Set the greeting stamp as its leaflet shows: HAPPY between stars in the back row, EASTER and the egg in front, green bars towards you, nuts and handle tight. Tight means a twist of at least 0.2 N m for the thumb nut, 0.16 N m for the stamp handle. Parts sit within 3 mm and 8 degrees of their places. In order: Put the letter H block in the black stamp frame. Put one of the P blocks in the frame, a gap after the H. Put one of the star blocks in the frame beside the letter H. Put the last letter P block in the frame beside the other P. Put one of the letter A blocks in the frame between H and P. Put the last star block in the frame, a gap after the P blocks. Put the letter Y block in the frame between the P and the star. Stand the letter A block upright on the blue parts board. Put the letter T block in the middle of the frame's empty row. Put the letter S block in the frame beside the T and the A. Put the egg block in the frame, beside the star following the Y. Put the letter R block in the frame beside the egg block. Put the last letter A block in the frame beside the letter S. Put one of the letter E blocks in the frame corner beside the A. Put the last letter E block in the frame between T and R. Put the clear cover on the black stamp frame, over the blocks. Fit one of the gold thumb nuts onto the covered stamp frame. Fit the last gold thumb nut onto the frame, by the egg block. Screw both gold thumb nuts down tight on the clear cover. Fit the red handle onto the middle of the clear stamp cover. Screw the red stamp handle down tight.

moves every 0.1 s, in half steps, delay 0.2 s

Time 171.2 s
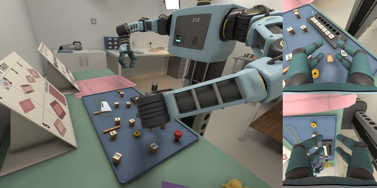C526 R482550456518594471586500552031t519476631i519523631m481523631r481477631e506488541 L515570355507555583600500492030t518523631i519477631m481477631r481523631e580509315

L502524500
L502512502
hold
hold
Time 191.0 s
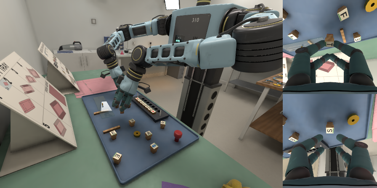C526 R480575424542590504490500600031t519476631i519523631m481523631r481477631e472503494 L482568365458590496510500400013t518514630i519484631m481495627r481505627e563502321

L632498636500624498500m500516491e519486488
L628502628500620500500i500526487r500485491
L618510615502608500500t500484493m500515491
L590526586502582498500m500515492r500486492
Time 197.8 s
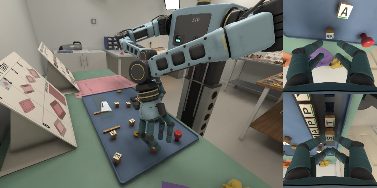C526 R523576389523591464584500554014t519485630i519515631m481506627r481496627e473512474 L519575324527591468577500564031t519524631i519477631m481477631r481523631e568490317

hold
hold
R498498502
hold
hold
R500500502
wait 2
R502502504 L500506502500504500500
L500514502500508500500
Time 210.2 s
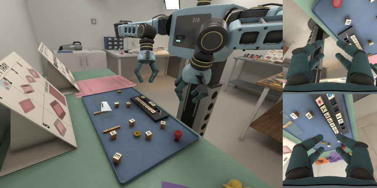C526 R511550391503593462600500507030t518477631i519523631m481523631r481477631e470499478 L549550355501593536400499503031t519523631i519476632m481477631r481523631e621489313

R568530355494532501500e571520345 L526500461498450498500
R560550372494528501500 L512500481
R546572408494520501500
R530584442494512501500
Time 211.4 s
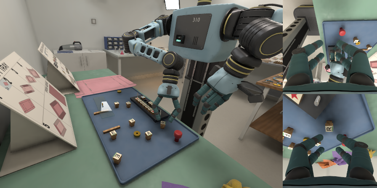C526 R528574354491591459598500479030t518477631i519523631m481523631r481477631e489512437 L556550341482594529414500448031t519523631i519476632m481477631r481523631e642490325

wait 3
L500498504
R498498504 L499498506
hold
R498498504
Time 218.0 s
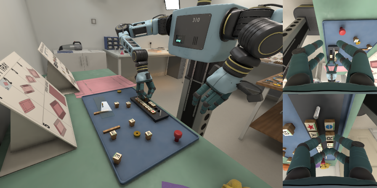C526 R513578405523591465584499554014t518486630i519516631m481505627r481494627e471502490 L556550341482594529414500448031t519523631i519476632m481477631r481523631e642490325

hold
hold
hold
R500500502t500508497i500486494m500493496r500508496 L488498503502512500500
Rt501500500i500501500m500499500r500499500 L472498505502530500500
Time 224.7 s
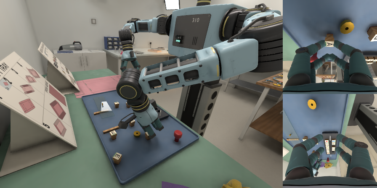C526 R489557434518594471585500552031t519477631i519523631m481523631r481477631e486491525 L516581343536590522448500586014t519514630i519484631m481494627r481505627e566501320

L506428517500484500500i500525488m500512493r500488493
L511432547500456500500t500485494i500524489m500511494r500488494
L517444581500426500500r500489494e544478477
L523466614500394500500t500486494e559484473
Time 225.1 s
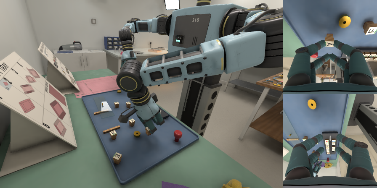C526 R489557434518594471585500552031t519477631i519523631m481523631r481477631e486491525 L516574344535591523446500584014t519514630i519484631m481495627r481505627e567498318

L526482638502370500500e565490474
L528492652502354500500
L528496656504348500500
L529500650506354501500
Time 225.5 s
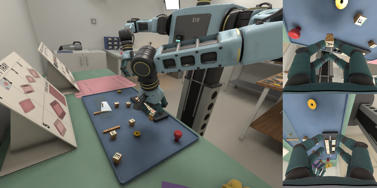C526 R489557434518594471585500552031t519477631i519523631m481523631r481477631e486490525 L518568359520592535413500549014t519514630i519484631m481494627r481506627e576495314

L528504636508368501500
L522518604508402503500
L514530571508434503500
L509538539
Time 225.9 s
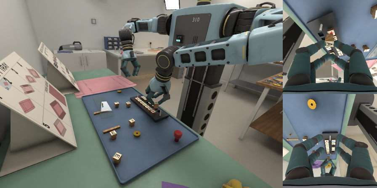C526 R489557434518594471585500552031t519477631i519523631m481523631r481477631e486490525 L521568382489592537404499473014t519514630i519484631m481494627r481506627e582495312

L506536519504484502500
L505526507
hold
hold
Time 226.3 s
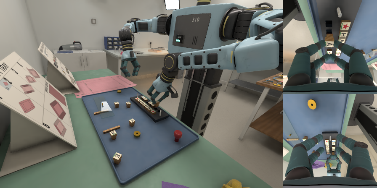C526 R489557434518594471585500552031t519477631i519523631m481523631r481477631e486490525 L522573390478591536415500447014t519514630i519484631m481494627r481506627e579500313

L502502500
hold
hold
L502502500
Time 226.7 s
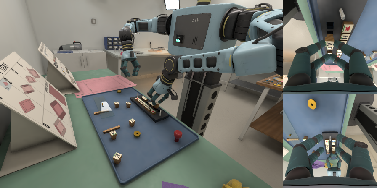C526 R489557434518594471585500552031t519477631i519523631m481523631r481477631e486490525 L522575391477591536416500446014t519514630i519484631m481494627r481506627e579501314

L502504500500502500500
L502508500
L502512500e494498501
L502516500
L502518500
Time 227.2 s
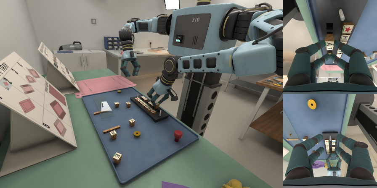C526 R489557434518594471585500552031t519477631i519523631m481523631r481477631e486490525 L522576391477591536415500447014t519514630i519484631m481494627r481506627e579501314

L502518502
L502514502
hold
L502504500
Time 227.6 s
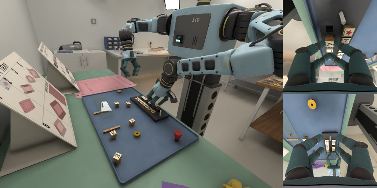C526 R489557434518594471585500552031t519477631i519523631m481523631r481477631e486490525 L522579391478591536415500447014t519514630i519484631m481494627r481506627e578502314

hold
hold
hold
Lt500493498i500512496m500505498r500495498
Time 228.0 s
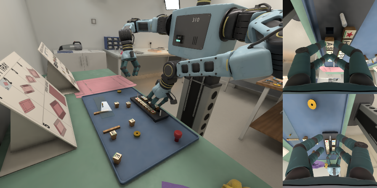C526 R489557434518594471585500552031t519477631i519523631m481523631r481477631e486490525 L522580391478591536415500447014t519514630i519484631m481494627r481506627e578503314

Lt500501500i500501500m500501500r500501500
Lt500502500i500498500m500498500r500502500
Lt500504500i500496500m500496500r500504500
Lt500507500i500493499m500490501r500510501
Lt500508500i500493499m500488502r500512502
Lt500504501i500497500m500488503r500511503
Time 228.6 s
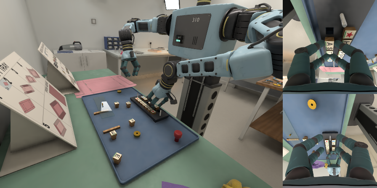C526 R489557434518594471585500552031t519477631i519523631m481523631r481477631e486490525 L522580391478591536415500447020t519517631i519481631m481492628r481509628e578503314

L502500500t500504501r500508502
Lm500495501
Lt500504501m500497501
Lt500505501
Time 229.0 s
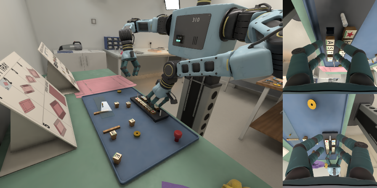C526 R489557434518594471585500552031t519477631i519523631m481523631r481477631e486490525 L523580391477591536415500447028t519521631i519476631m481480630r481521631e578502314

hold
L500494500m500499500r500501500
L500482500t500506501
L497464494500496500500
L495450489500490500500
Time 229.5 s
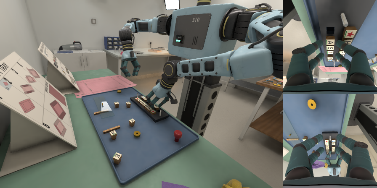C526 R489557434518594471585500552031t519477631i519523631m481523631r481477631e486490525 L523579391477591536415500447029t519522631i519477631m481477631r481522631e578502314

L484448466500472500500t500501500
L468458435500448500500t500497499
L448474399500420500500e543486487
L435486371500396500500e537492492
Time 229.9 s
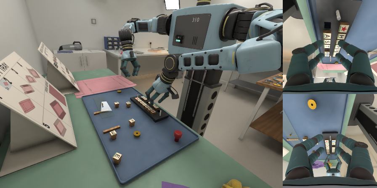C526 R489557434518594471585500552031t519477631i519523631m481523631r481477631e486490525 L521572388475591534420500440033t519526632i519477631m481477631r481523631e580500313

L424494352500380500500e526498495
L421496342500372502500e512502499
L423498338498370502500
L425498336498368502500
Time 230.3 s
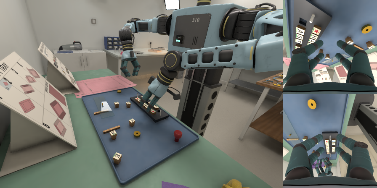C526 R489557434518594471585500552031t519477631i519523631m481523631r481477631e486490525 L510570367461591516464501407031t519524631i519477631m481477631r481523631e587498311

L427500337498368500500
L429498337498368500500e442512517
L433498343498370500500e430512522
L435496353496378502500e429548534
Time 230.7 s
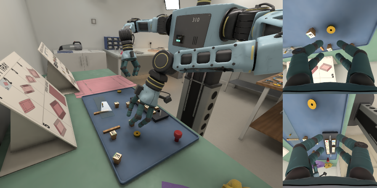C526 R489557434518594471585500552031t519477631i519523631m481523631r481477631e486490525 L498570341461591487533501406030t519524631i519477631m481477631r481523631e585500312

L447502375496394502500e439584545
L465516407498420502500e455594547
L485528441498448500500e471578542
L497534470498472500500e483554530
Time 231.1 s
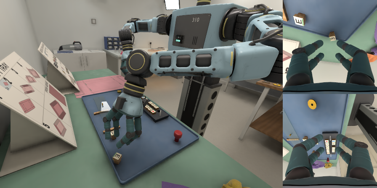C526 R489557434518594471585500552031t519477631i519523631m481523631r481477631e486490525 L487570318476591465583500444030t519524631i519477631m481477631r481523631e575505316

L501528490e492530517
L502518498
hold
hold
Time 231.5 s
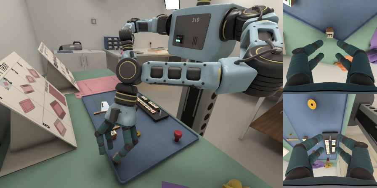C526 R489557434518594471585500552031t519477631i519523631m481523631r481477631e486490525 L486574312483591462591500459030t519524631i519477631m481477631r481523631e571515321

hold
hold
L502506502
L502514502
L502524502
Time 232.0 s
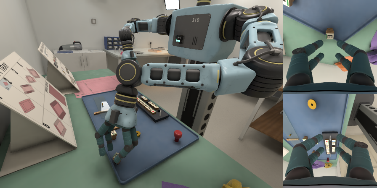C526 R489557434518594471585500552031t519477631i519523631m481523631r481477631e486490525 L486575312483591461591500459030t519524631i519477631m481477631r481523631e571516322

L502528500
L502528500
L502522500
L502514502
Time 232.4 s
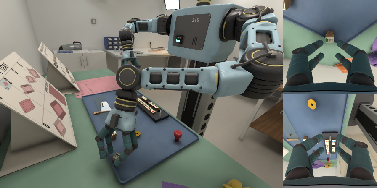C526 R489557434518594471585500552031t519477631i519523631m481523631r481477631e486490525 L486579312483591461591500459030t519524631i519477631m481477631r481523631e571517322

hold
hold
hold
hold
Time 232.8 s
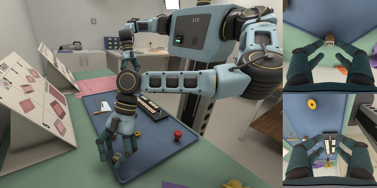C526 R489557434518594471585500552031t519477631i519523631m481523631r481477631e486490525 L486581312483591461591500459030t519524631i519477631m481477631r481523631e571518323

Lt500490500i500505500m500510500r500490500
L502500500
Lt500493500i500505500m500505500r500496500
Lt500496500i500506500m500504500r500496500
Lt500499500i500502500r500499500
Lt500491497i500514495m500514495r500486495
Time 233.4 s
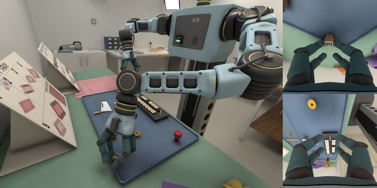C526 R489557434518594471585500552031t519477631i519523631m481523631r481477631e486490525 L486581312483591461591500459018t519515631i519481631m481485631r481515631e571518323

Lt500484492i500525488m500524488r500476488
Lt500482491i500528486m500525486r500475486
Lt500485493i500524489m500515492r500485492
Lt500486494m500514493r500486493
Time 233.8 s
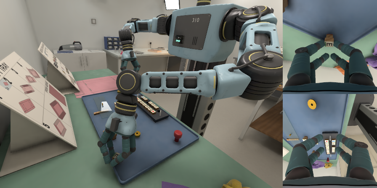C526 R489557434518594471585500552031t519477631i519523631m481523631r481477631e486490525 L486581312483591461591500459015t519514631i519483631m481494628r481506628e571518323

Li500523490m500513494r500487494
Lt500487495r500488494
Li500522490m500512494
Lt500488495i500521491m500511494r500489494
Lt500488496i500520492m500510495r500490495
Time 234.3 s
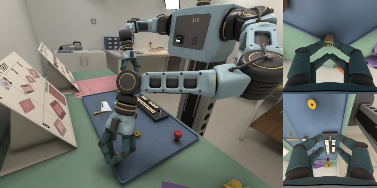C526 R489557434518594471585500552031t519477631i519523631m481523631r481477631e486490525 L486581312483591461591500459014t519513630i519483631m481495628r481506628e571518323

Lt500489496i500519492m500509495r500491496
L502490500i500518493m500509496
L502476500t500490496i500517493m500508496r500492496
L502456502500502500500i500516494m500507497r500493497
